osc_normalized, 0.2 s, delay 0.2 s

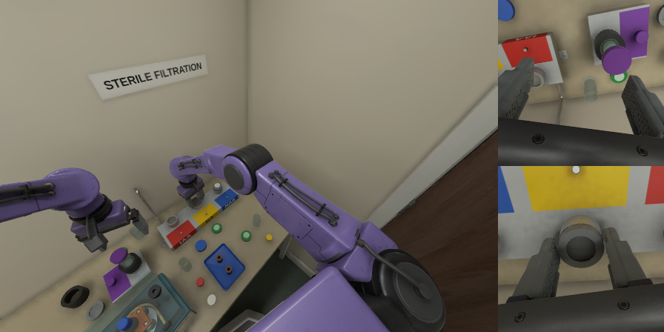R 614 -51 73, 0 1 -100, -40 92 0, 49. L 470 161 233, 0 0 -100, 7 100 0, 94. Base. Camera 122 -41 696, 63 -36 -69, -50 -87 0

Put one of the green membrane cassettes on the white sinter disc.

[-0.046, -0.031, 0.092, -0.002, 0.000, 0.041, -0.21, 0.000, 0.000, 0.000, 0.000, 0.000, 0.000, -1.00, 0.000, 0.000, 0.000]
